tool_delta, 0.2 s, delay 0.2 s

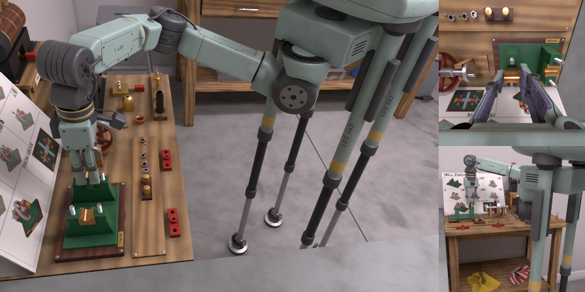R -222 554 536, 0 100 0, 17 0 -99, 28. Base. Camera 666, 6 65 76, 100 -9 0

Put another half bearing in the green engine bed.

R501501522500500500472 B500500500
